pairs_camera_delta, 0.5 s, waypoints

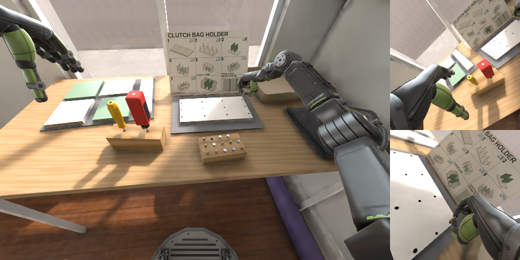R 233 -169 691, -5 64 77, -58 -64 49, 0, tips 18 37 106, 20 54 108, 6 45 62, -10 43 56, -22 42 51. L -279 -105 300, 0 68 73, 0 73 -68, 96, tips 15 12 123, 21 -106 124, 4 -106 125, -13 -107 122, -28 -104 102. Base. Head 0 47. Camera 455, 0 -68 -73

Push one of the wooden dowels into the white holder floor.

R: position x=+6 y=-7 z=+8 rotation rx=+0.4 ry=+0.7 rz=+0.0 thumb thumb_x=+1 thumb_y=+8 thumb_z=-4 index index_x=+1 index_y=-7 index_z=-4 middle middle_x=+0 middle_y=-1 middle_z=+1 ring ring_x=+0 ring_y=+0 ring_z=+0 little little_x=+0 little_y=+0 little_z=+0 | L: position x=+0 y=+0 z=-1 | base forward=+0 left=+0 turn_left=+0.0 | head pan=-0.1 tilt=-0.1
